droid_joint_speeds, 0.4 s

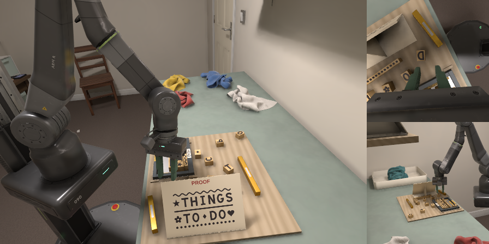R joints -27 36 112 -19 39 129, 431 66 69, 1 -23 -97, -100 -6 0, 33. Torso joints 432. Base. Camera 681 -294 519, -38 76 -53, 92 39 -9

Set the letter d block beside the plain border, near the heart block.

[0.15, 0.10, -0.07, -0.09, 0.01, 0.02, 0.70, 0.000, 0.000, 0.000, 0.000]
